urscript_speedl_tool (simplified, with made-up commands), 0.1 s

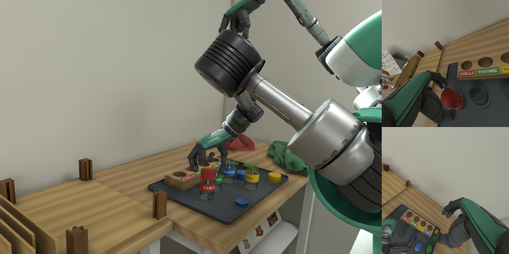R 134 -40 995, 1 100 0, -79 1 61, 45, tips 15 17 124, 24 77 126, 6 77 126, -10 40 66, -21 39 59. L 73 342 877, 0 100 1, 100 0 -10, 62, tips 15 -8 124, 24 -85 125, 6 -85 125, -10 -41 66, -21 -39 60. Base. Camera 449, 1 24 97, 100 -5 0

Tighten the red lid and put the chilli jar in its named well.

right: speedl(in_tool([0.000, 0.000, 0.000, 0.00, 0.00, 0.00]), a=5)
right: rq_move(136)
right: set_thumb([0.000, 0.000, 0.000])
right: set_index([0.000, 0.000, 0.000])
right: set_middle([0.000, 0.000, 0.000])
right: set_ring([0.000, 0.000, 0.000])
right: set_little([0.000, 0.000, 0.000])
left: speedl(in_tool([0.005, -0.005, 0.004, -0.04, 0.04, -2.12]), a=5)
left: rq_move(90)
left: set_thumb([0.000, 0.000, 0.000])
left: set_index([0.000, 0.000, 0.000])
left: set_middle([0.000, 0.000, 0.000])
left: set_ring([0.000, 0.000, 0.000])
left: set_little([0.000, 0.000, 0.000])
set_base([0.000, 0.000, 0.00])
